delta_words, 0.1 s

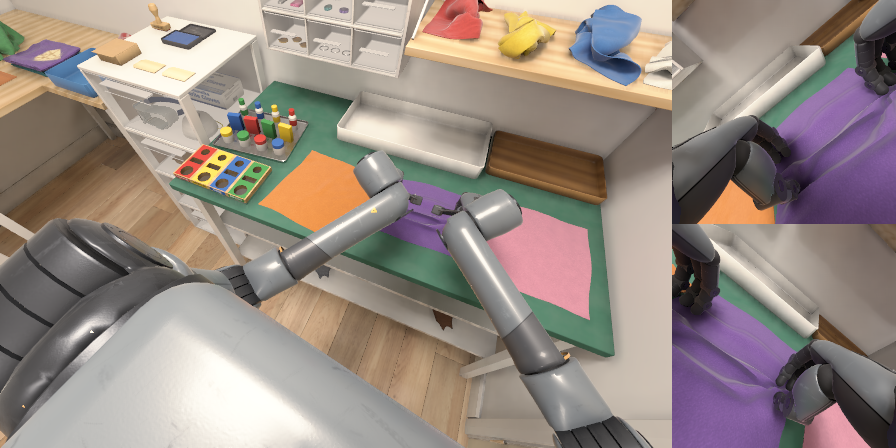R 305 597 402, 1 100 3, 40 -3 91, 9, tips 18 38 121, 25 62 123, 6 65 124, -14 61 121. L 138 595 479, 1 100 1, -41 1 -91, 35, tips 17 -21 123, 26 -72 125, 6 -73 124, -15 -71 121. Base. Camera 611, 0 83 56, 100 0 0

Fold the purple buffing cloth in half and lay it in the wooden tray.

R right 1 down 7 near 2 tipnear 1 open 10t499491502i500504501m500501501r500503500 L left 1 down 7 near 1 tipaway 0 close 13t501486498i499507499m500503499r500502500 B500500500
